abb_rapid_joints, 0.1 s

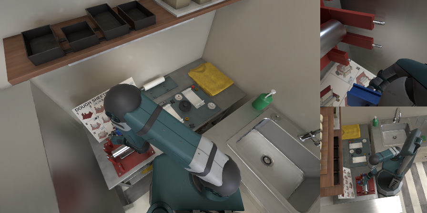R joints -62 56 131 -71 -69, 314 424 193, 79 29 -55, -34 94 -1, 19, tips 16 29 124, 24 64 125, 6 64 125. Torso joints 884. Base. Camera 9 174 971, 53 1 -85, 1 -100 0
MoveAbsJ [-62.1,55.6,131.3,-70.8,-68.7], vmax, fine, tool0;
g_MoveTo 19.3;
Set_thumb [15.5,29.3,124.3];
Set_index [23.6,63.7,125.4];
Set_middle [6.2,63.7,125.1];
Set_torso [883.8];
Set_base [0.0,0.0,0.0];

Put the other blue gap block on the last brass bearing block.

MoveAbsJ [-68.3,52.9,133.0,-70.1,-68.5], vmax, fine, tool0;
g_MoveTo 4.6;
Set_thumb [16.4,38.9,122.0];
Set_index [22.6,58.9,123.8];
Set_middle [6.0,59.7,123.7];
